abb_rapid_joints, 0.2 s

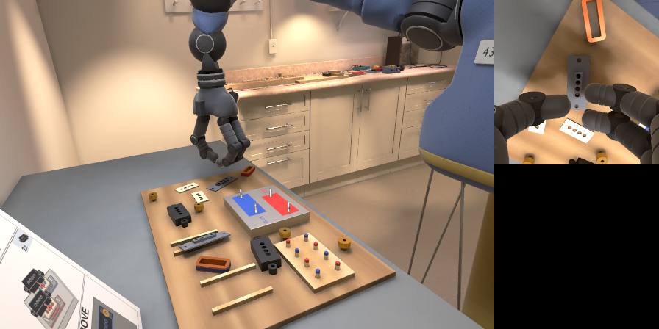R joints 130 54 -133 128 -69 11 35, 590 -342 66, 0 0 -100, -54 84 0, 12, tips 0 -18 159, 15 17 160, -15 17 160. Torso joints 608. Camera 749 333 319, -30 -89 -36, -94 34 -6
MoveAbsJ [129.5,53.8,-133.2,128.5,-69.2,11.2,35.2], vmax, fine, tool0;
g_MoveTo 11.9;
Set_thumb [0.0,-17.7,158.6];
Set_index [15.2,16.6,160.4];
Set_middle [-15.2,16.6,160.4];
Set_torso [607.9];

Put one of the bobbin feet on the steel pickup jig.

MoveAbsJ [128.6,54.3,-132.2,128.6,-69.7,10.3,35.2], vmax, fine, tool0;
Set_thumb [0.0,-16.9,157.8];
Set_index [15.2,16.9,160.5];
Set_middle [-15.2,16.9,160.5];
